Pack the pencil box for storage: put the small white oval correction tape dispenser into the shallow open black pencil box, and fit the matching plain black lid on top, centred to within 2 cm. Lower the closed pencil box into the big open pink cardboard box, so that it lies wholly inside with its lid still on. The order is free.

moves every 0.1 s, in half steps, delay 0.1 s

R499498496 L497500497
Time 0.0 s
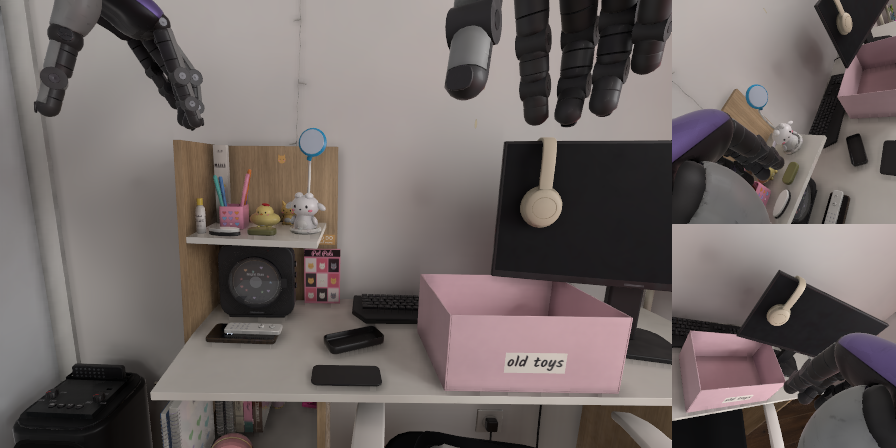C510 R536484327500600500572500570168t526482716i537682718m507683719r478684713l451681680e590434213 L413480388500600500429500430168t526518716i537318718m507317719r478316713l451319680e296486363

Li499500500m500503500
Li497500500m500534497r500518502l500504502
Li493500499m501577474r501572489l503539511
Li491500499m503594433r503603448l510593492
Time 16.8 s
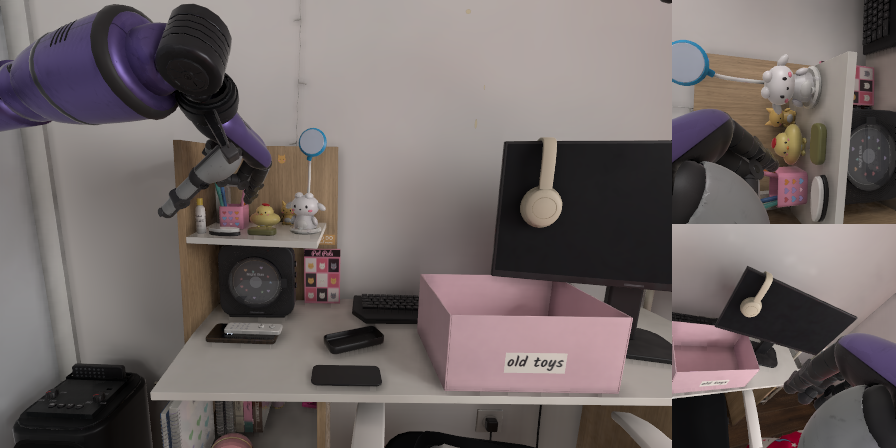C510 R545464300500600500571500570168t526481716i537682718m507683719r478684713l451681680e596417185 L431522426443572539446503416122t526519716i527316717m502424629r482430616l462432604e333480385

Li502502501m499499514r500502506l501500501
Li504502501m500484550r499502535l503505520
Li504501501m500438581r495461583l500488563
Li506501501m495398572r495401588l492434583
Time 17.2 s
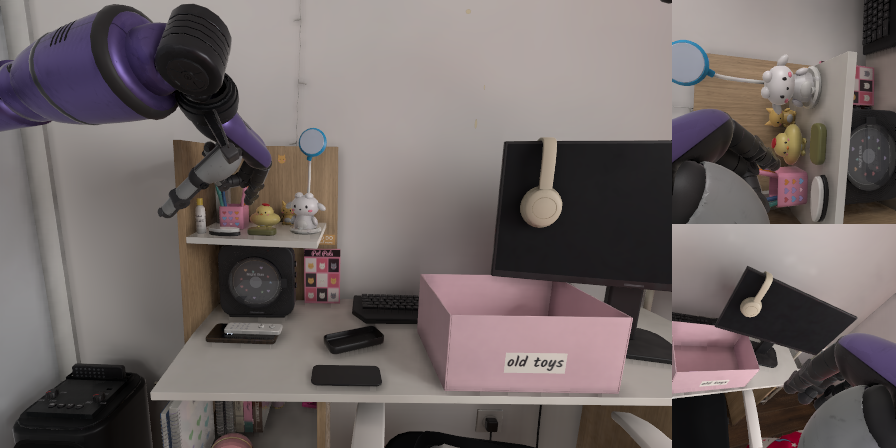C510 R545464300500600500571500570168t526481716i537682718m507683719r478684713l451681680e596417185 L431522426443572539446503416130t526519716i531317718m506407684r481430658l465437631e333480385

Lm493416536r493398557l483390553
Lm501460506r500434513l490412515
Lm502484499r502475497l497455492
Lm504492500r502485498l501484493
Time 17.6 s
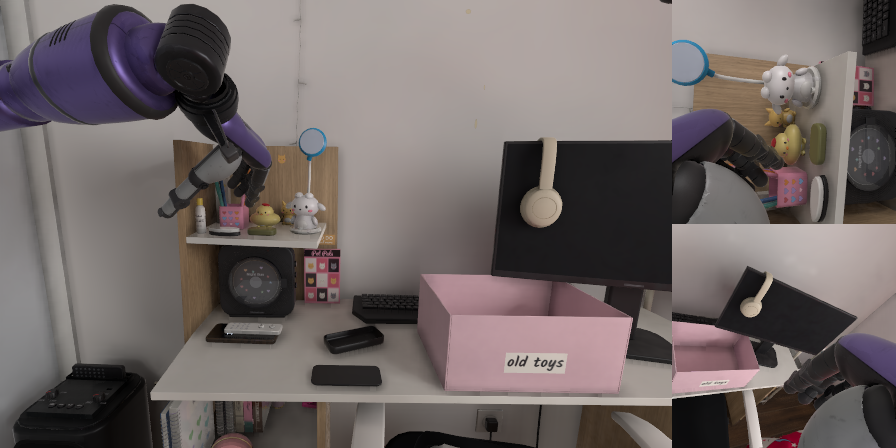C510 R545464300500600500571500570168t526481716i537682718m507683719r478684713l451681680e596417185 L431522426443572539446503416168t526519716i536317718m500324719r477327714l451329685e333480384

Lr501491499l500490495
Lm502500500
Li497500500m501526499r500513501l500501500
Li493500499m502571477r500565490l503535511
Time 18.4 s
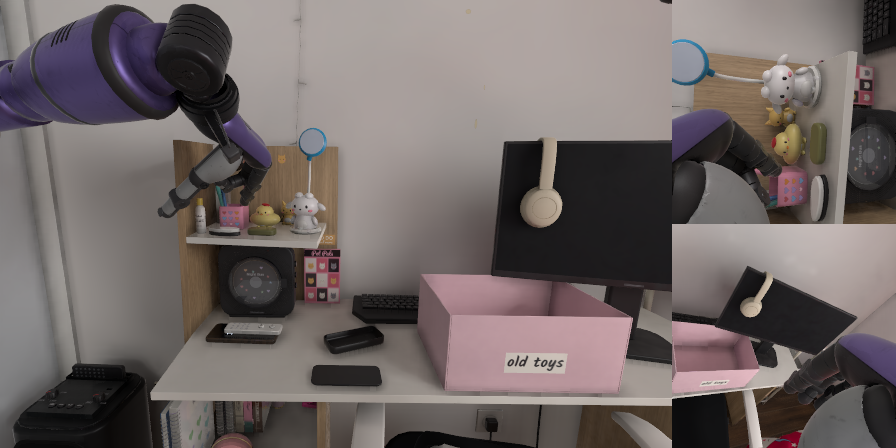C510 R545464300500600500571500570168t526481716i537682718m507683719r478684713l451681680e596417185 L431522426442572539446503416118t526519716i527325720m510423638r482430629l462433636e333480385

Lm500501492l501499470
Lm500500498r500500496l502500496
Lr500498494l501500497
Lm501500500r500499494l500499497
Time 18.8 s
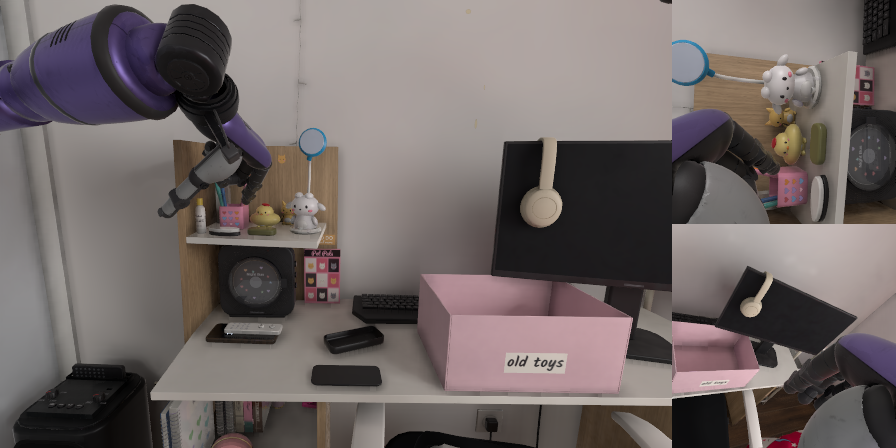C510 R545464300500600500571500570168t526481716i537682718m507683719r478684713l451681680e596417185 L431522426443572539446503416120t526519716i527321719m510424630r482430619l463433608e333480385

Lt500494502i499503501m501500500
L500498500t500484502i499511501
L499498503t500483501i499513500
L500500504i500510500e518496508
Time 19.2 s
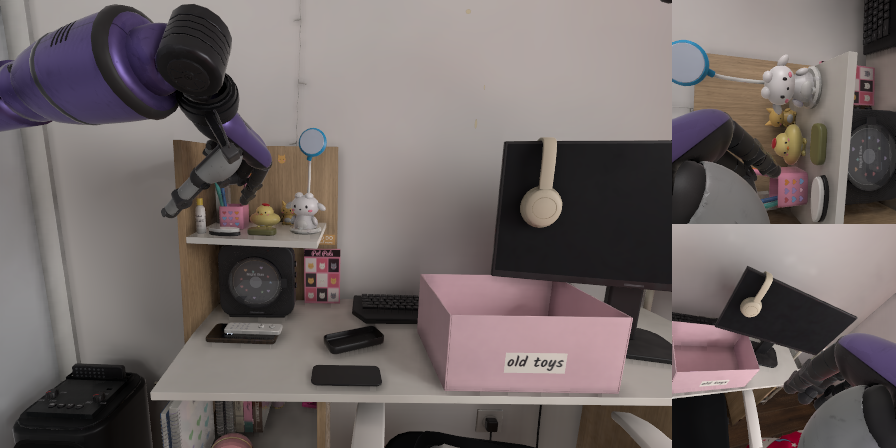C510 R545464300500600500571500570168t526481716i537682718m507683719r478684713l451681680e596417185 L431522427443572539446503416099t526504718i526333720m511424630r483430616l463432605e333480385

L501500508t500492499i500509499
L503500512500500500500t500488500i500512500
L501502514t500486500i500511500
L502502516t500487500i500512500
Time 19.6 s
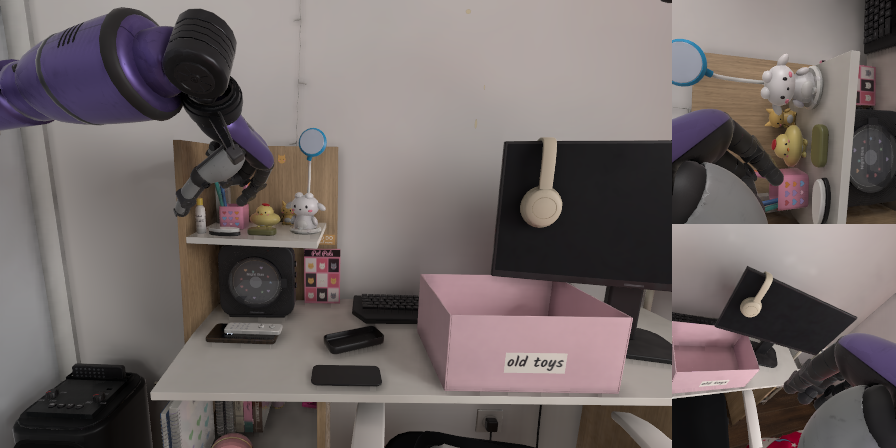C510 R545464300500600500571500570168t526481716i537682718m507683719r478684713l451681680e596417185 L431523429442572539446502416079t526491718i526346719m511424630r483430616l463432605e334479385

L503502518t500489500i500512500
L503502518t500490500i500512500
L503502518t500490500i500512500
L503502518t500490500i500512500
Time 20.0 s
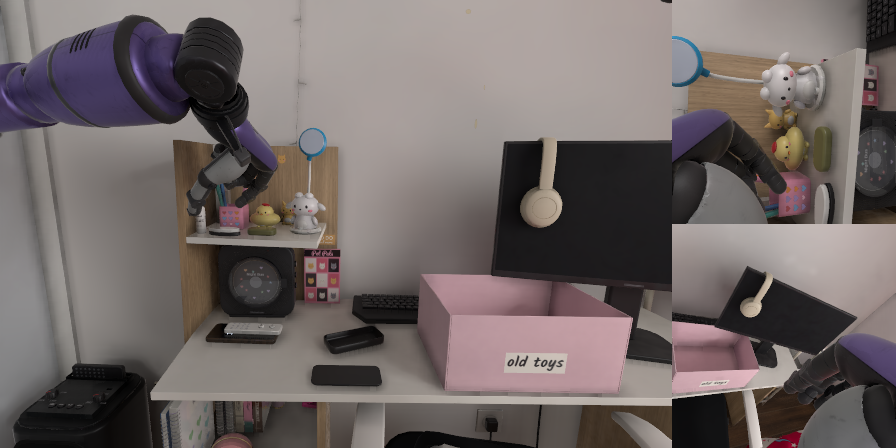C510 R545464300500600500571500570168t526481716i537682718m507683719r478684713l451681680e596417185 L432523434442572538446502416059t526477718i526361719m511424630r483430616l463432605e334479385

L502502516t500491500i500512500
L501502514t500491500i500512500
L501500513t500491500i500511500
L499500509500500500500t500491500i500505500
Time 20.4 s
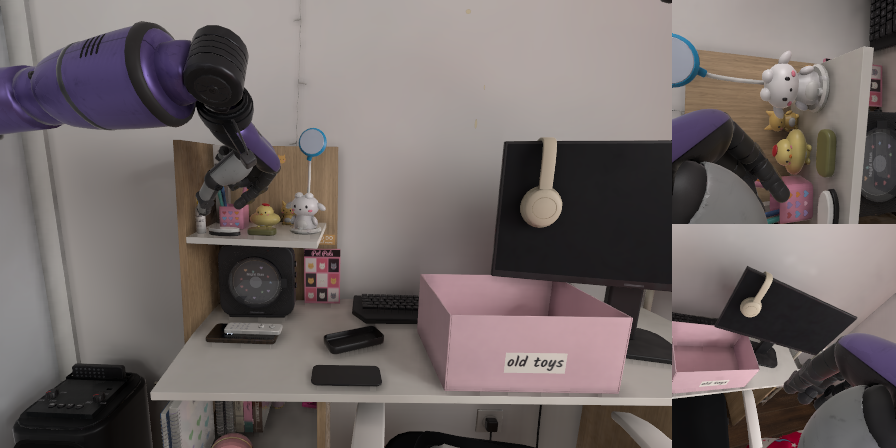C510 R545464300500600500571500570168t526481716i537682718m507683719r478684713l451681680e596417185 L433524438442572538446502416040t526466718i526375720m511424630r483430616l463432605e335480385

L500500504t500491500i500505500
Lt500496499i500507499m500500499r500500498l501500499
Lt500499500i500501500m499500500r500500499
Lt500498500i500501500m500500501
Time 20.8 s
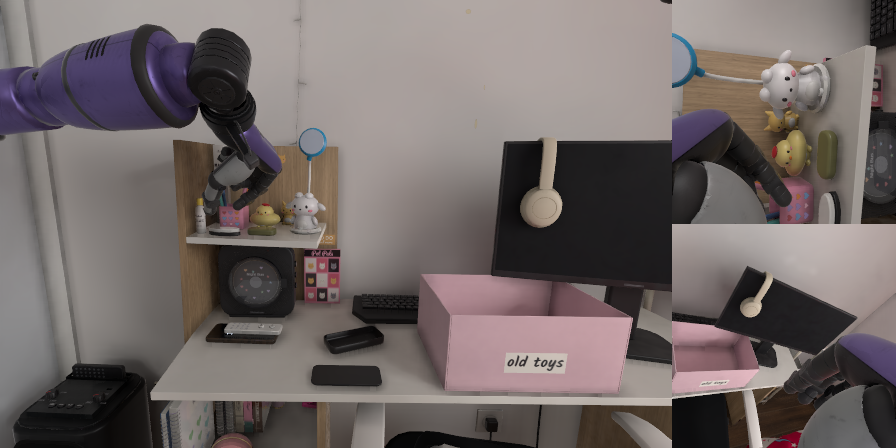C510 R545464300500600500571500570168t526481716i537682718m507683719r478684713l451681680e596417185 L433525438442572538447501415030t526459717i527381719m511424629r483430615l463432604e335480385

Lm500500501r500500501
hold
L497514503
L497536508
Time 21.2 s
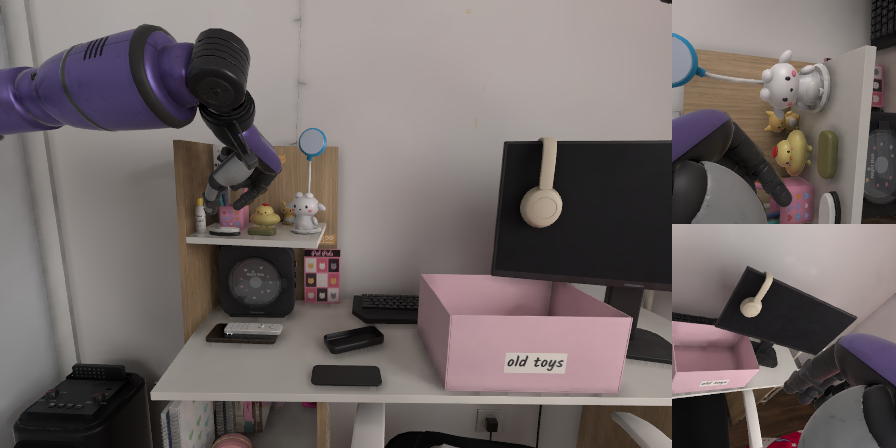C510 R545464300500600500571500570168t526481716i537682718m507683719r478684713l451681680e596417185 L433525439442572538446502416028t526456717i527380720m511424630r483430616l463432604e335480385

L496550510502502499500
L496548510
L496534506501502497500e512506504
L497520503e515506505
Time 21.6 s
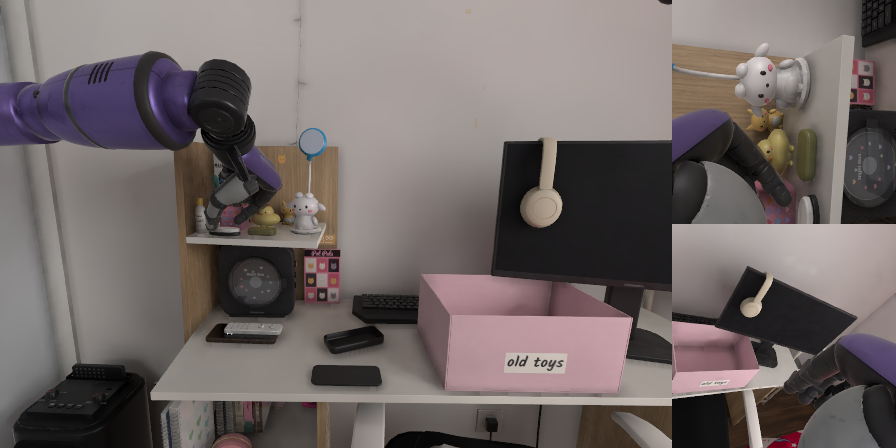C510 R545464300500600500571500570168t526481716i537682718m507683719r478684713l451681680e596417185 L433536441442572539446502416028t526456717i527380720m511424630r483430616l463432604e333483385

L498508501e513502506
Le520506507
hold
L497498497
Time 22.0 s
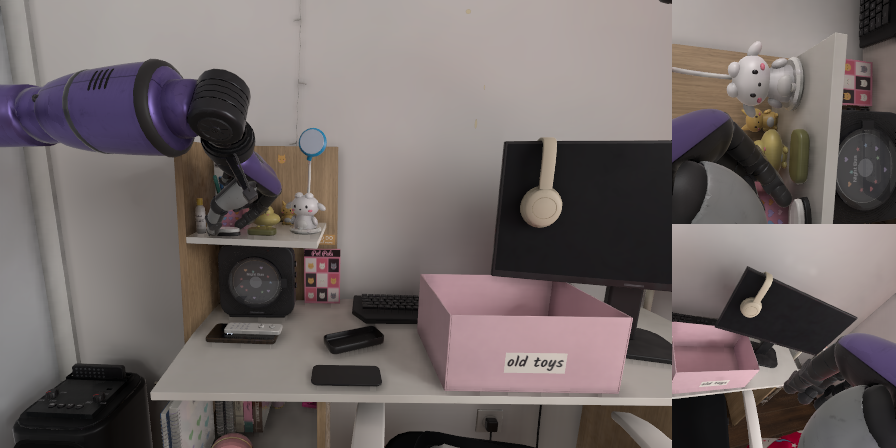C510 R545464300500600500571500570168t526481716i537682718m507683719r478684713l451681680e596417185 L433537442443572539446502416028t526456717i527380720m511424630r483430616l463432604e332483385

Lt500499500i499502500
Lt500496500i499505500
hold
Lt500496500i500506499
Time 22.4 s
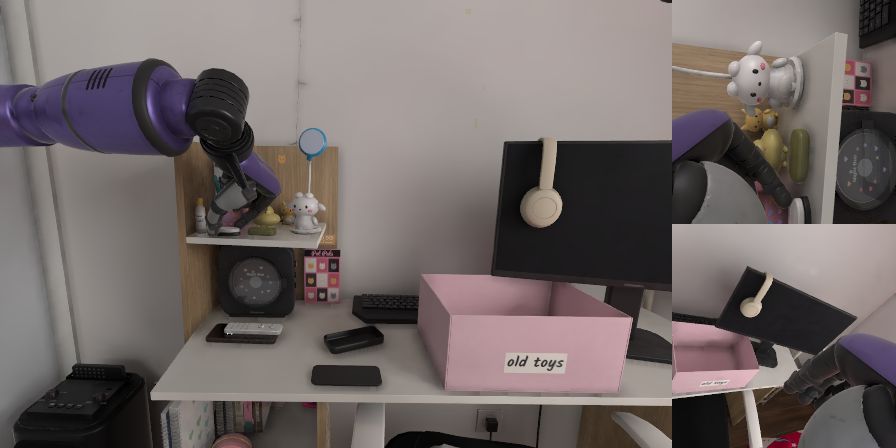C510 R545464300500600500571500570168t526481716i537682718m507683719r478684713l451681680e596417185 L433537442443572539446503416023t526453717i526383720m511424630r483430616l463432604e332483384

Lt500497500i501506499
Lt500497500i501505500m499500500
Lt500497500
Lt500496500i500503500
